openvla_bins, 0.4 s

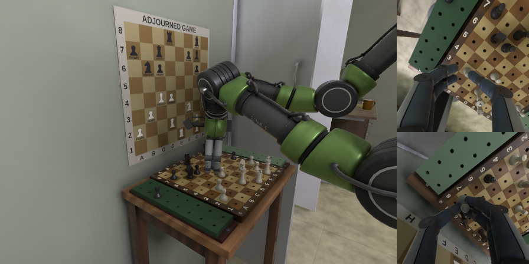R 73 22 858, 5 98 19, 36 16 -92, 0, tips 0 -8 144, 12 12 146, -12 6 144. L 38 94 587, -6 98 21, 10 -20 97, 18, tips 0 18 146, 12 -17 147, -12 -17 147. Base. Camera 327, 0 -96 -28

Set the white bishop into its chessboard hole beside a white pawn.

119 144 55 127 135 130 0 128 127 129 128 129 128 128 129 129 84 129 117 124 149 133 36 128 128 128 128 128 128 128 128 128 128 128 128
